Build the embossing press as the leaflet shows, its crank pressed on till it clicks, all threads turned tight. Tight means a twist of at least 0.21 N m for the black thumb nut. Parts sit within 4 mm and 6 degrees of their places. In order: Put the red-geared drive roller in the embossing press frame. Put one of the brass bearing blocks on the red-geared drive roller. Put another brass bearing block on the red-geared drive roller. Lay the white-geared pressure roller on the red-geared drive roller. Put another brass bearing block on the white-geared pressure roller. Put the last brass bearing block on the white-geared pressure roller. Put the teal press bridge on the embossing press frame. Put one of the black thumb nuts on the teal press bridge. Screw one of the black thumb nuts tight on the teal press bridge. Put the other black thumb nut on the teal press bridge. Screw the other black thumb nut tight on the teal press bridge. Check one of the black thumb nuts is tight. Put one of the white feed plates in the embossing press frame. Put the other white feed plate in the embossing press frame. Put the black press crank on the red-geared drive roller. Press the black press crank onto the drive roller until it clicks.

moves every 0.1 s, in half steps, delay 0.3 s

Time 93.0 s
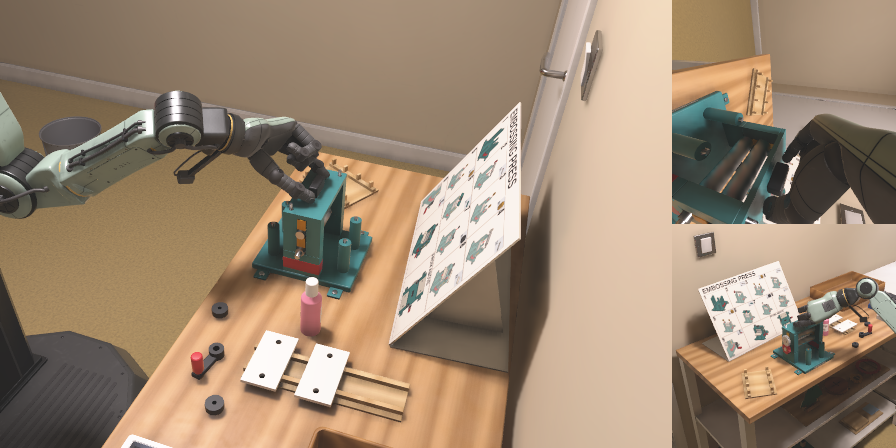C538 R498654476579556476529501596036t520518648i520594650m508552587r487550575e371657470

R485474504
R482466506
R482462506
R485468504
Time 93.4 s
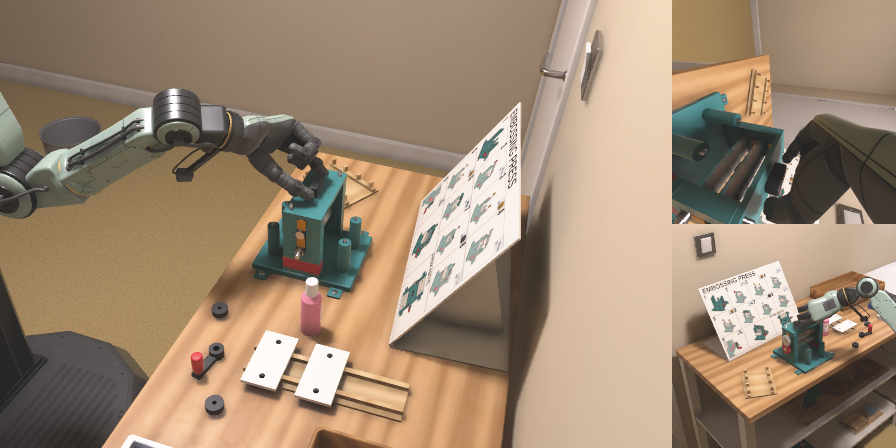C538 R497652476579556476529500596035t520518648i519594650m508552589r487548580e371657470

R492482503
R497492501
hold
hold
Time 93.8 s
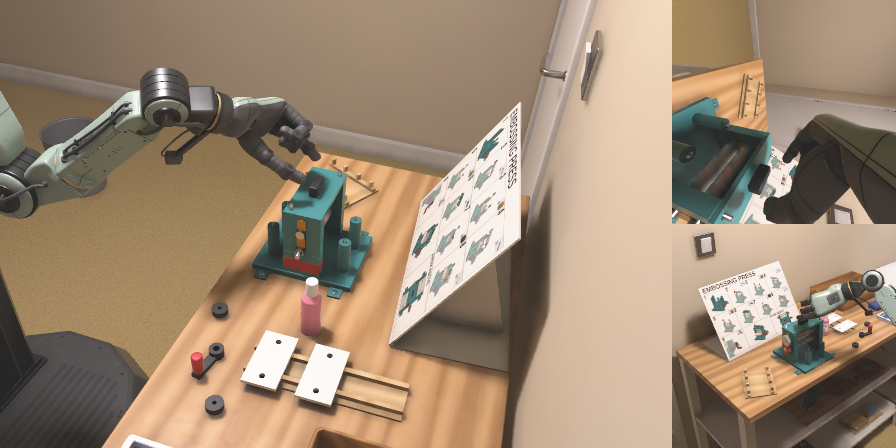C538 R493645477579556476529501596036t520518648i519594650m508552590r487548580e372657470

hold
Rt500499501i500502501m500500501
Rt500493502i502510502m499501514
Rt500482502i505516502m498517541
Rt500474499i509524499m499544554
Rt500477497i507521498m501569543
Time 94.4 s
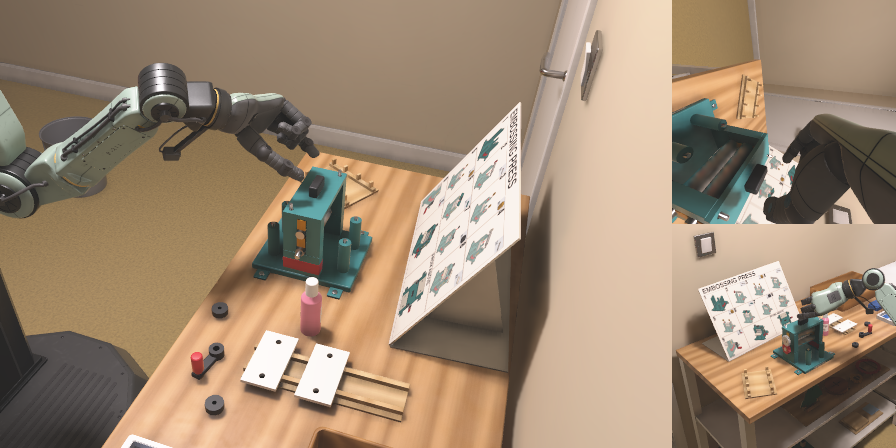C538 R493644477579556476529501596036t520518649i519594650m508552590r487548580e372657470

Ri506514498m502550519
Rm502530503
Ri502501500m501512500
hold
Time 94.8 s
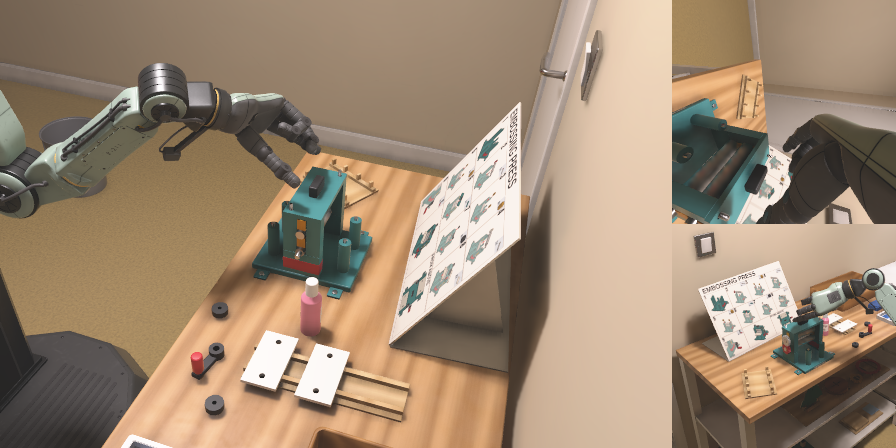C538 R493644477579556476529501596094t520493649i527619650m506593647r487548580e372657470

hold
hold
hold
hold
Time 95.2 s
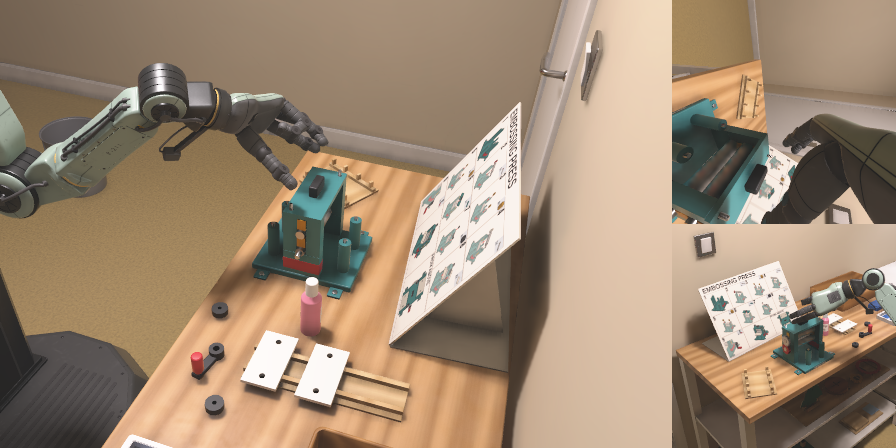C538 R493644477579556476529501596115t519487648i530625649m508625650r487548580e372657470

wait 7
R497498497502502501500t500506501i500496500m500498499
R493498491504504506500t500510501i500493500m500495499
R482496475509510515500t500512501i500491501m500492500
R470496457515516522500t500511500i500491500m500490500
R459502437523522534500t500511500i500490500m500489500
R450512422528526542500t500511500i500489500m500489500
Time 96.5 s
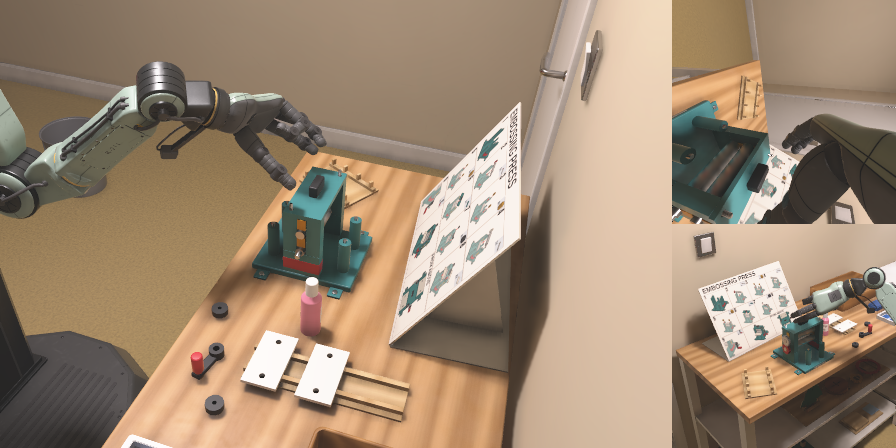C538 R492644476577559475531499595106t520495649i530619650m508622649r487548580e372657470

R447522416531530546500t500511500i500489500m500489500
R445536414530532547500t500511500i500489500m500489500
R447548415530530547500t500510500i500489500m500489500
R448560417529528545500t500510500i500489500m500489500
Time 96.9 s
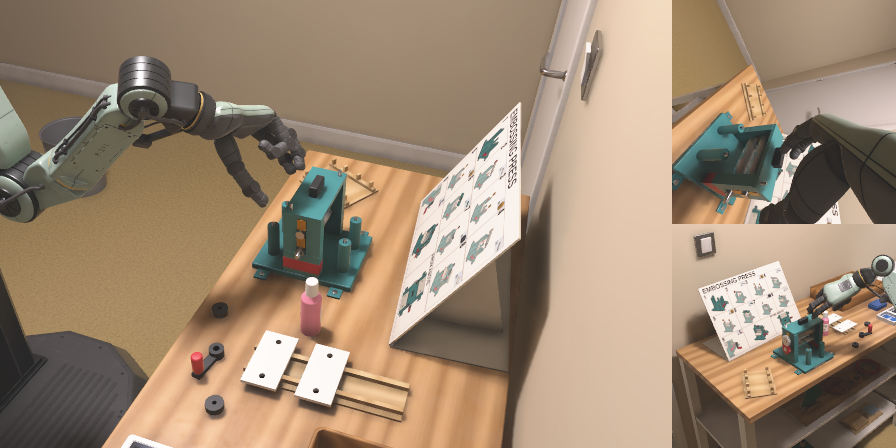C538 R481646461554581477548493587079t520509649i530606650m508609650r487548580e376656465

R454572424524526541500i500495500m500489500
R460582435522522535500t500501500i500495500m500495500
R468584452517518527500t500497500i500499500m500499500
R479580467510512517500t500504499i500495499m500498499r500500499
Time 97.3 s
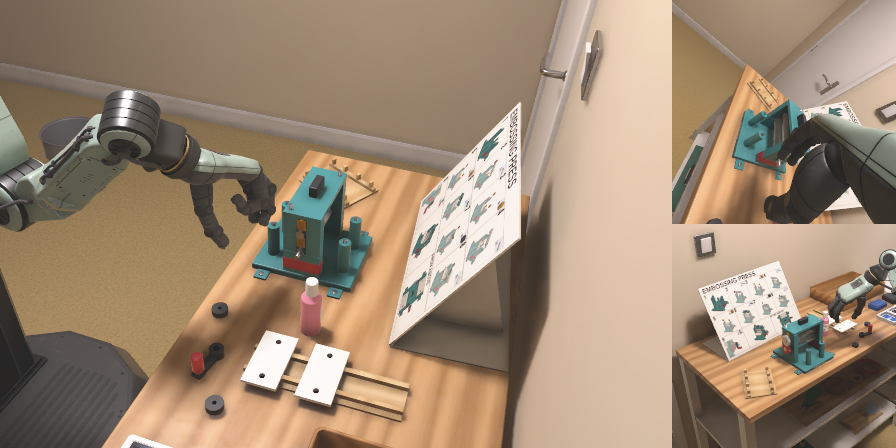C538 R468659444519598489568494573053t520521649i530592650m508595650r487548580e379654457

R488562482504506510500t500501500i500499500m500499500r500500501
R495544491t500503500i500498500m500498500r500501500
R499524497t501511498i500494499m500494499r500501498
R500510500t500502500i500499500m500499500r500500499
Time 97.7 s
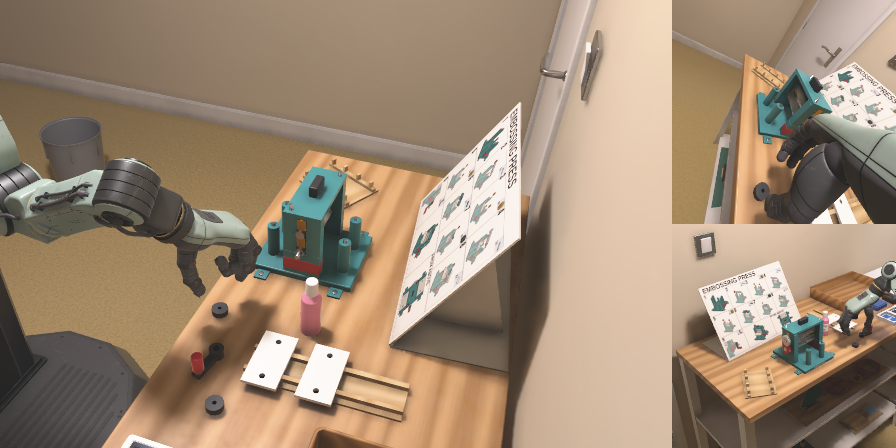C538 R461677434501600500577499564047t520523648i530588650m508590649r487548579e376654455

Rt499498500i500502500r500499501
Rt499494501
Rr500500501
hold
